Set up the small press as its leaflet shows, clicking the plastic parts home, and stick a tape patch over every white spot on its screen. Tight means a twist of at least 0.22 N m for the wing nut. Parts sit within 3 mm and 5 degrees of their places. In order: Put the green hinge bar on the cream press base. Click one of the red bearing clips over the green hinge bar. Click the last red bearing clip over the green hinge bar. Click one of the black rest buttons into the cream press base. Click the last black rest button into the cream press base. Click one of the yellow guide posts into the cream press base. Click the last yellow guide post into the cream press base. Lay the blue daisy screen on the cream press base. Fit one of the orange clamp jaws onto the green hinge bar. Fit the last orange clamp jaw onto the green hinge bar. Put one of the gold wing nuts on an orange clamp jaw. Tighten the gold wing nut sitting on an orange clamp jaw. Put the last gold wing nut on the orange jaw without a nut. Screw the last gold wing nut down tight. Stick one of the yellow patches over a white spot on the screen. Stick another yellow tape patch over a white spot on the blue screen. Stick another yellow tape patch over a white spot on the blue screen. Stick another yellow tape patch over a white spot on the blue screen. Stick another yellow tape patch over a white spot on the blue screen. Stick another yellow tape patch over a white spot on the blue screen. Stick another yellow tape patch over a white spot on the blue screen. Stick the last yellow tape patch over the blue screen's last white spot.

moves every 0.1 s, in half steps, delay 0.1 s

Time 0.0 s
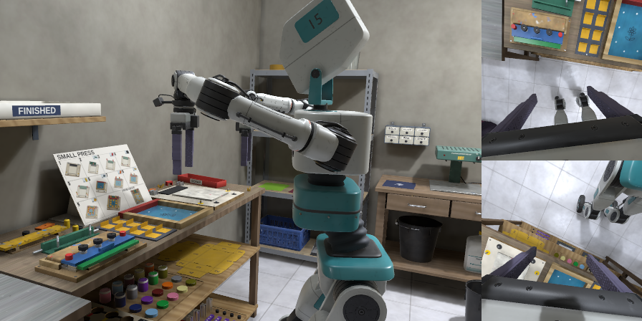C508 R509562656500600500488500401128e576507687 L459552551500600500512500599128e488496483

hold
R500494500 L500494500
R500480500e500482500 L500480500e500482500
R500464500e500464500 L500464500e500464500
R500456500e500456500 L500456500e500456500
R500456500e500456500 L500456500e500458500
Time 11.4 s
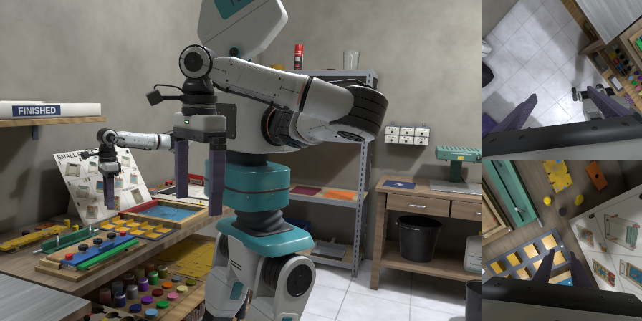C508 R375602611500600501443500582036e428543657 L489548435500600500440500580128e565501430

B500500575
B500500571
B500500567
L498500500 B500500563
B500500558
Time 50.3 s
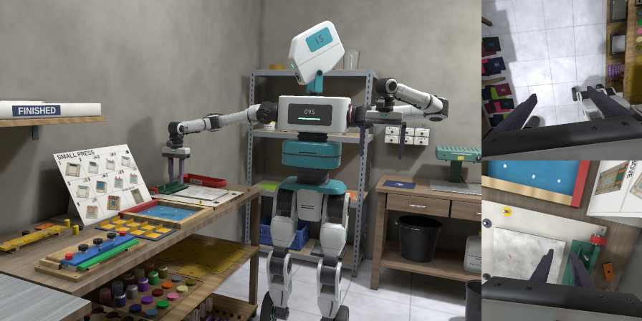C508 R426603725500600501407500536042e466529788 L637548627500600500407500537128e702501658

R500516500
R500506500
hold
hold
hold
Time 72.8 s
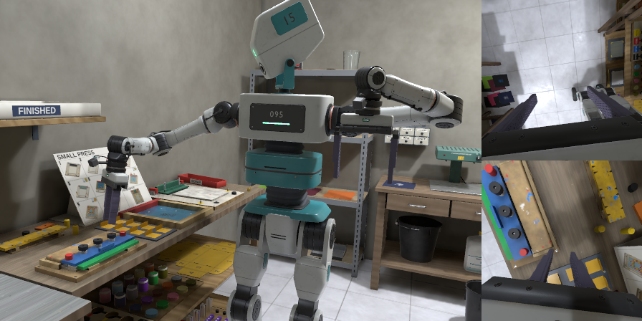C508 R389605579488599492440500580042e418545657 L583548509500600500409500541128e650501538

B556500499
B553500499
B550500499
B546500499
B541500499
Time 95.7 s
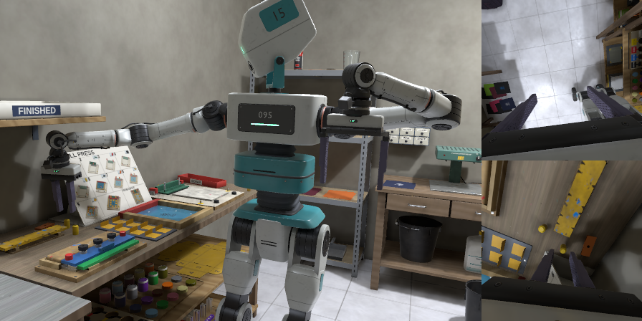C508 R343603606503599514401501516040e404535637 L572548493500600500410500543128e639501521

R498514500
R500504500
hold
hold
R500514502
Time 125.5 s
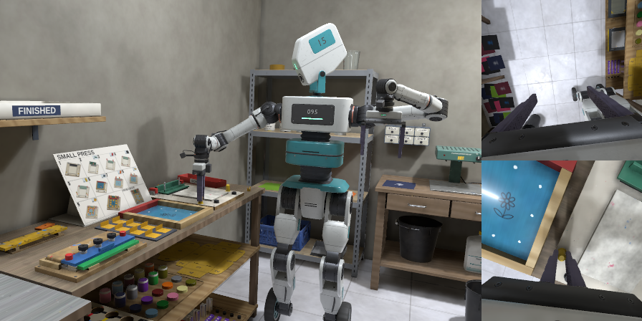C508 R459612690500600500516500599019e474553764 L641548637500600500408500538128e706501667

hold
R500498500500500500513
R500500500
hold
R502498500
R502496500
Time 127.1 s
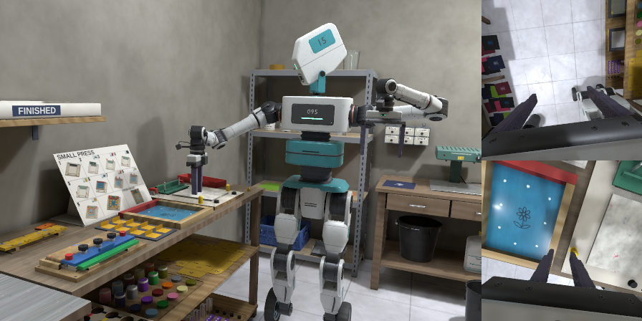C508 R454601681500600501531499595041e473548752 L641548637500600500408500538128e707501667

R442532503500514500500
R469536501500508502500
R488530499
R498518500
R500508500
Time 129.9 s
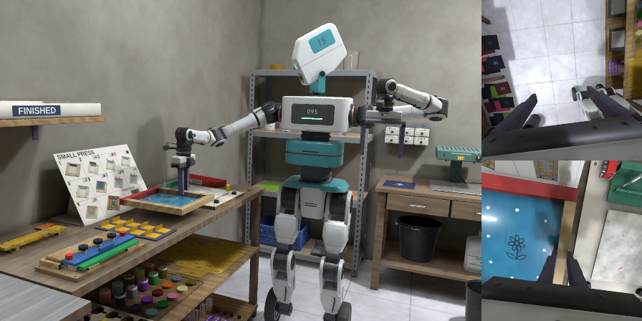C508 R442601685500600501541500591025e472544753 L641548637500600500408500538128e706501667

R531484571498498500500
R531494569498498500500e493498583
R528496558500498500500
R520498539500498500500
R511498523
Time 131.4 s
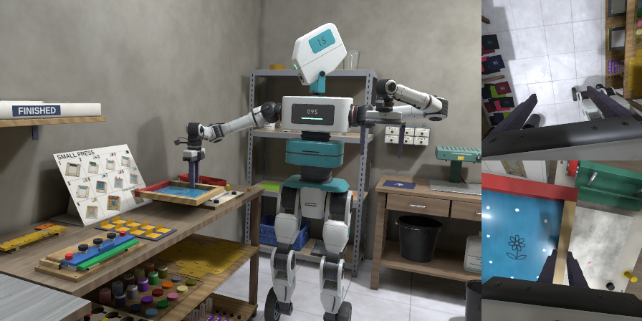C508 R451600708500600502539498592025e471542779 L642548640500600501408500539128e708501671

R501494504 B452500493
R500496502495500503500 B450500493
B456501494
B469501496
R499500496498500500500 B485500498
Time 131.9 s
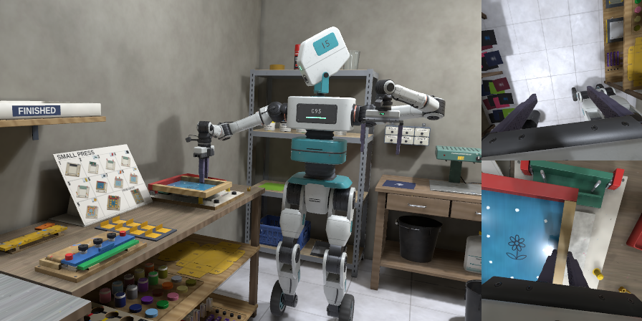C508 R460599734499600500541501591025e482542805 L649547663500600500409500541128e716501691

hold
hold
hold
hold
hold
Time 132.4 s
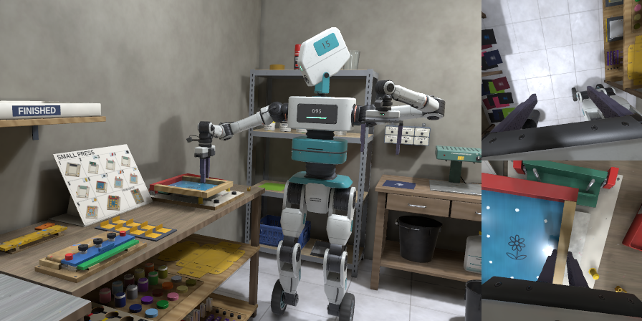C508 R460599735500600500541500591025e482542806 L649548662500600500409500541128e716501691

hold
R503488507
R505478515
R510482533
R517492550
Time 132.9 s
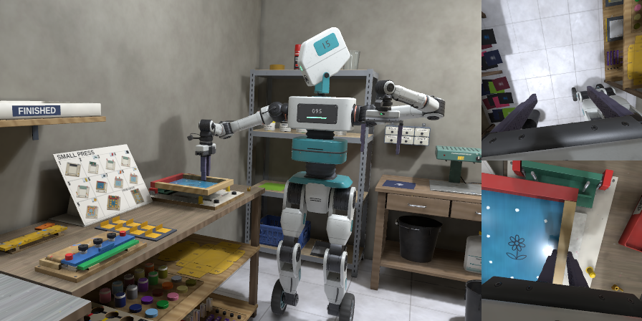C508 R461596739500600500541500591025e481539811 L649548663500600500409500541128e716501691

R517496556
R518496553e495414554
R517498548e492366541
R518504544
R520514541e504350501
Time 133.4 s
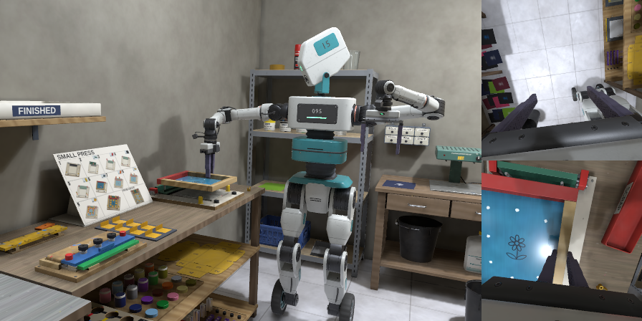C508 R467597753500600500540500592025e480509824 L649548663500600500409500541128e716501691

R507518536e508436500
R501518516e504486503
R499514504e499498494
Re499500496
hold
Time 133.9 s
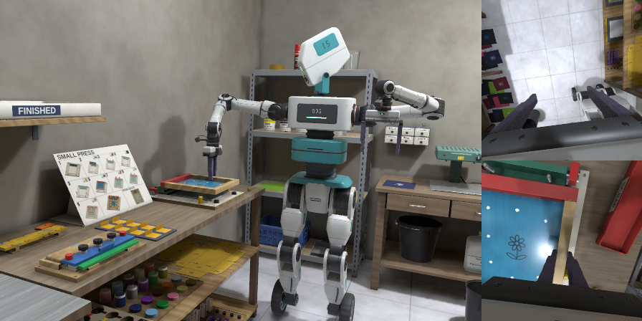C508 R468602758500600500541500591025e481502824 L649548663500600500409500541128e716501691

hold
hold
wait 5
R499500496
R501504496496500501500
R500506498
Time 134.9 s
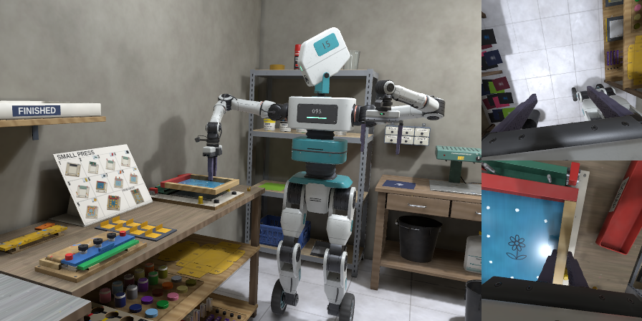C508 R468602757500600500541500591025e481502824 L649548663500600500409500541128e716501691

R500508498496500501500
R501508496
R501508496
R500508498
R500510498
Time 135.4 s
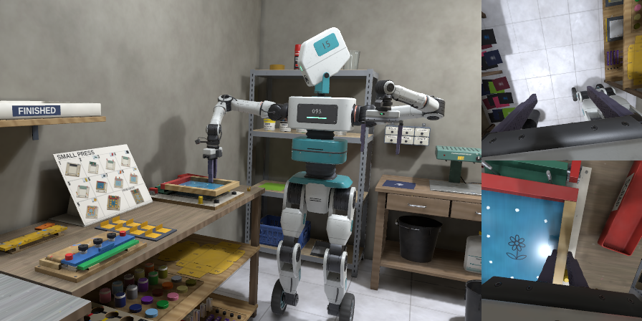C508 R468605757500600499541501591025e481504824 L649548663500600500409500541128e716501691

R498508498
R498508498
R501508496
R501510496
R498508498
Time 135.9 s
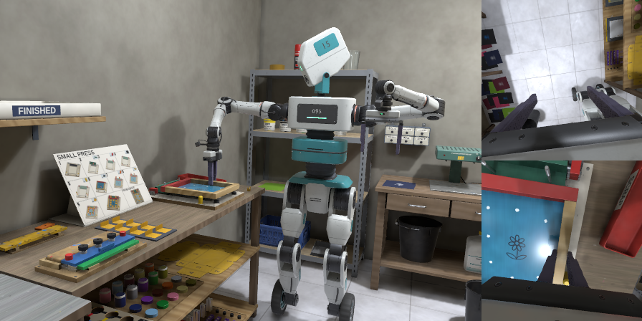C508 R468608757500600499541501591025e480507824 L649548663500600500409500541128e716501691

R496506499
R496504499
R496502501
R494502501
R496504499
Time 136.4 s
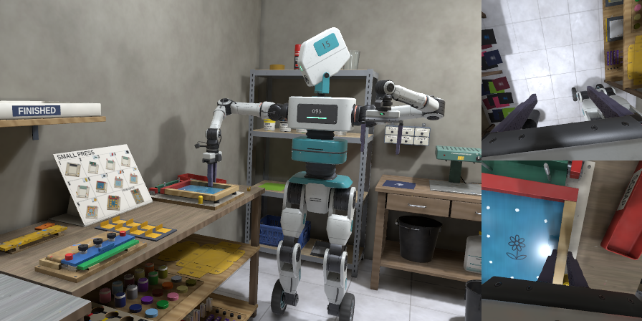C508 R468610758500600499541501591025e480508824 L649548663500600500409500541128e716501691

R496508499
R496510499
R500498500
R498498500
hold
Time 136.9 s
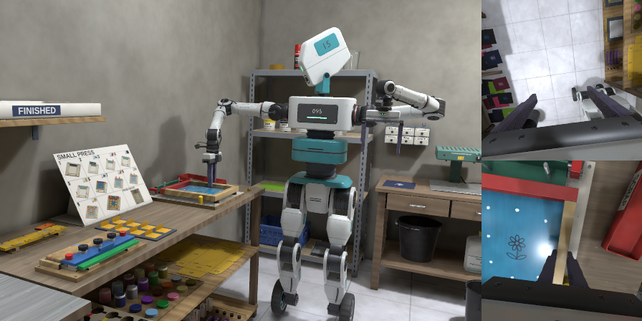C508 R467610758500600499541501591025e480508824 L649548663500600500409500541128e716501691

hold
hold
hold
R496500497500500500512
hold
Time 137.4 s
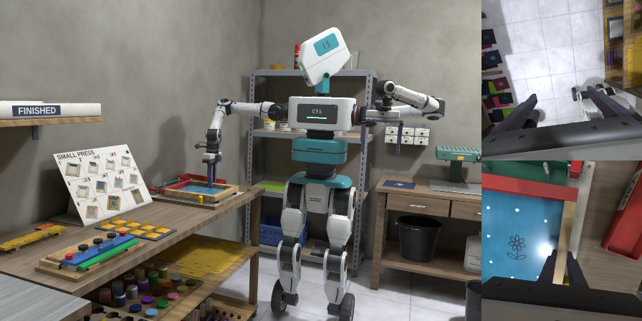C508 R467610758500600499541501591025e480508824 L649548663500600500409500541128e716501691

R496502499
hold
hold
hold
hold
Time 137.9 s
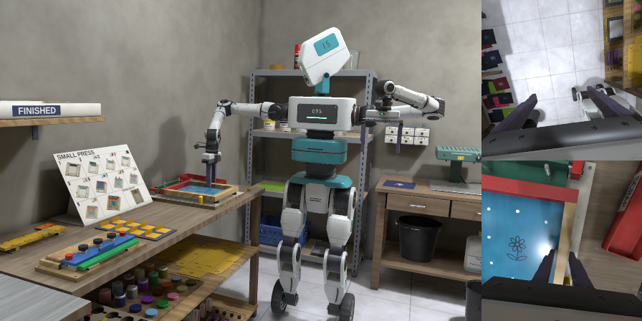C508 R467610757500600499541501591037e480510824 L649548663500600500409500541128e716501691

hold
R500498500
R500494500
R500488498
R500480500
R500472500
R498468491
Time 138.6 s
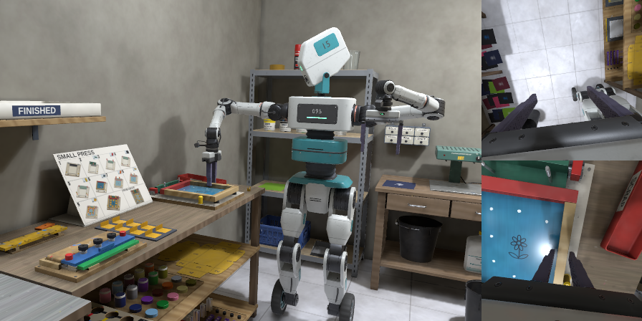C508 R467607757500600499541501591037e481505824 L649548663500600500409500541128e716501691

R493466484500500500517
R491478482
R493492482
R496500491
hold
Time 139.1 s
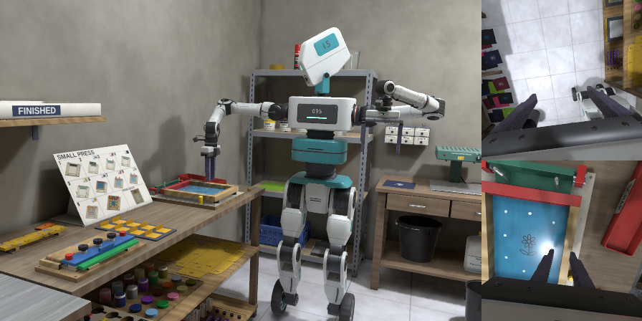C508 R465601753500600499541501591054e480511824 L649548663500600500409500541128e716501691

hold
R500500500
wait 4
R500502502
hold
hold
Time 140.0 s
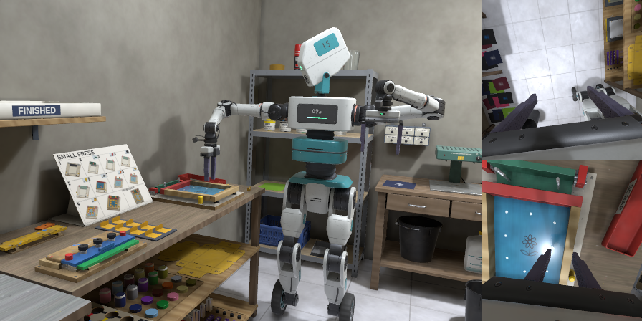C508 R465601754500600499541501591054e480510824 L649548663500600500409500541128e716501691

hold
R502486500
R502472500
R500472500
R500478500
hold
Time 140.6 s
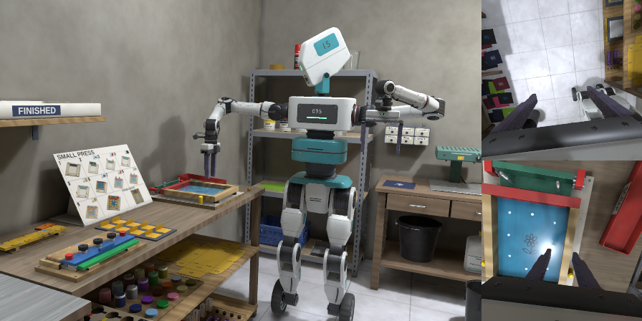C508 R465596754500600499541501591054e481505824 L649548663500600500409500541128e716501691

hold
R500500500
hold
hold
R501500496500498500500
R506502491500496500500
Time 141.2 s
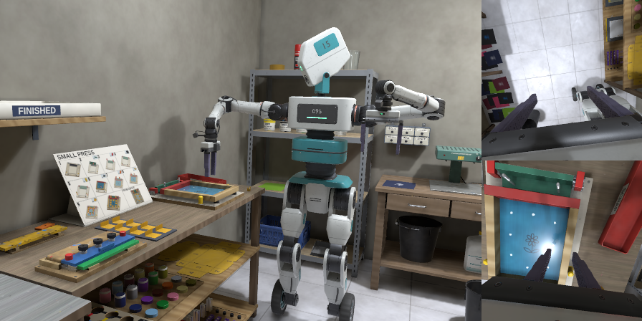C508 R465595753500600499541501591054e481505824 L649548663500600500409500541128e716501691

R509502485500492500500
R510500480498490500500
R508500481498492500500e502574500 Le500500500
R503498486e508592502
R498498500500502502500e516594503
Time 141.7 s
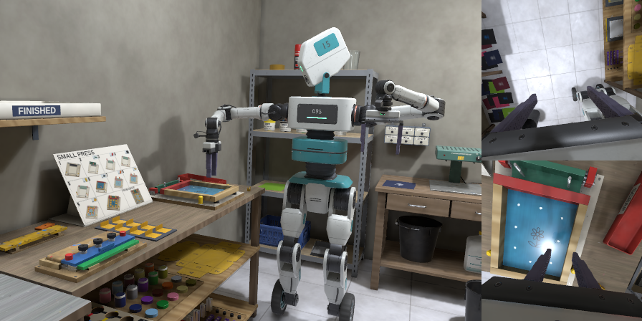C508 R468595749501600498535502594054e481523824 L649548663500600500409500541128e716501691

R494498509500506502500e520584502
R492502521502508500500e522572502
R491502523502508500500e520554502
R496502518502506498500e516536503
R500502510502504498500e506516499
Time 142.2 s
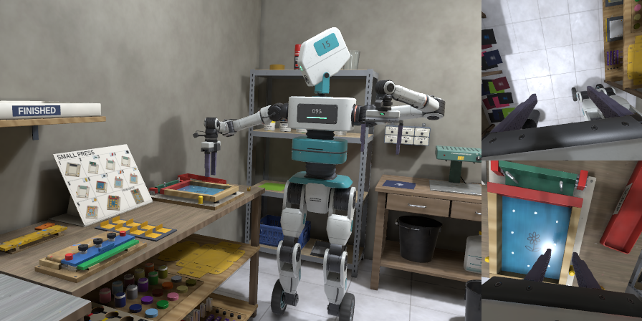C508 R466595753501600499541501591054e487541825 L649548663500600500409500541128e716501691

hold
hold
hold
R498512500500500502500
R498522500
R500526500
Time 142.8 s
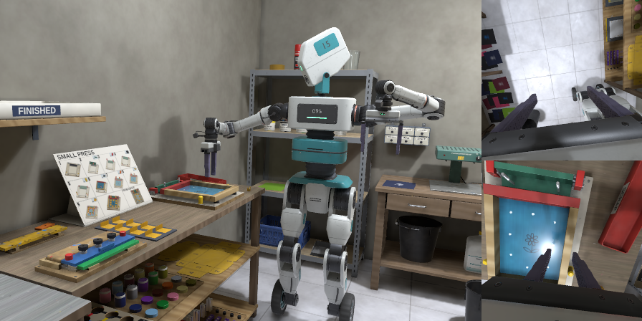C508 R466597754500600499541501591054e487542825 L649548663500600500409500541128e716501691

R500522500
R500514500
hold
hold
hold
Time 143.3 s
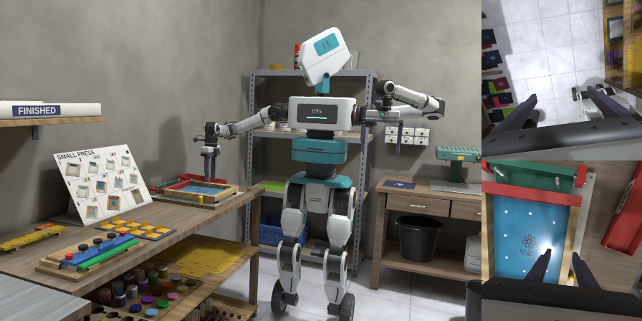C508 R465601754500600499541501591054e488543826 L649548663500600500409500541128e716501691

B501500500
B505500500
B510500500
B515500500
B520500500
B526500500
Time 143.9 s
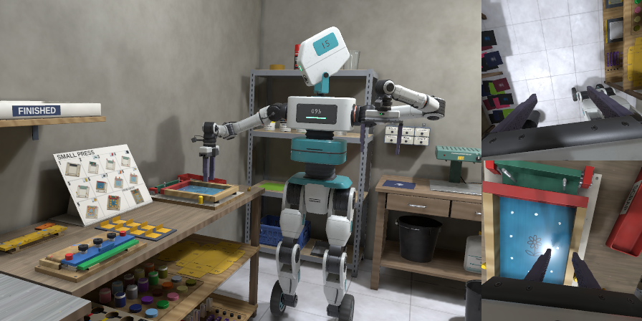C508 R463601748500600499541501591054e485543820 L647548657500600500409500541128e713501685

B531500501
B535500501
B539500500
B543500500
B547500501
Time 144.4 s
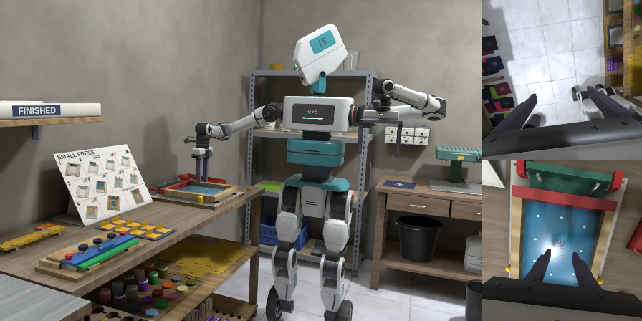C508 R454601729500600499541501591054e477543801 L638548638500600500409500541128e705501667

B551500501
B555500500
B558500500
B561500501
B563500501
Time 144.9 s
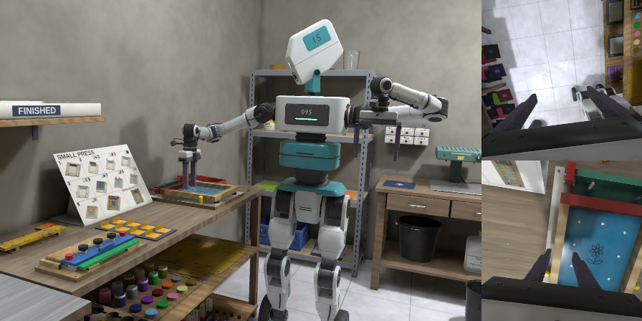C508 R442601700500600499541501591054e464543772 L626548610500600500409500541128e692501639

B566500501
B568500500
B569500500
B570500501
B572500501
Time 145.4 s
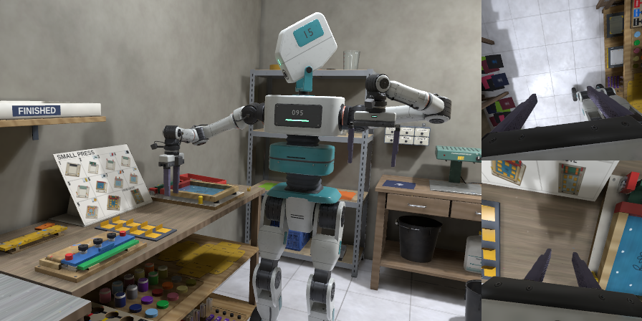C508 R426601665500600499541501591054e448543737 L611548575500600500409500540128e677501604

B572500501
B572500501
B572500501
B572500500
B570500500
